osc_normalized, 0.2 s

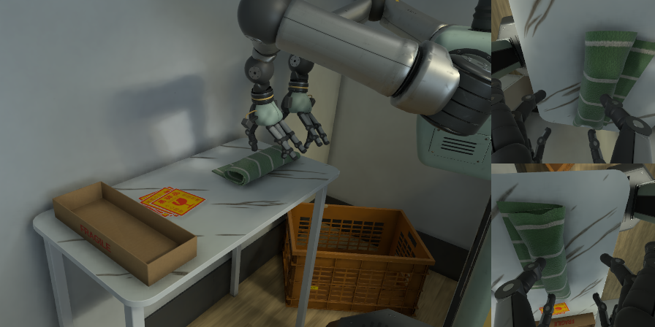R 477 -99 95, -7 18 -98, -98 14 10, 86, tips 0 -53 145, 23 102 129, 0 51 147, -23 103 129. L 501 17 96, -14 -15 -98, 97 -20 -11, 86, tips 0 53 145, 23 -103 129, 0 -51 147, -23 -102 130. Base. Camera 85 960 516, 42 -81 -41, -87 -48 6

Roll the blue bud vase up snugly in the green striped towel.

[-0.004, 0.000, -0.110, 0.000, 0.000, 0.000, -0.37, 0.000, 0.000, 0.000, 0.000, 0.000, 0.000, 0.000, 0.000, 0.000, 0.000, 0.000, 0.000, -0.033, 0.001, -0.111, 0.000, 0.000, 0.000, -0.36, 0.000, 0.000, 0.000, 0.000, 0.000, 0.000, 0.000, 0.000, 0.000, 0.000, 0.000, 0.000, 0.000, 0.000, 0.000]
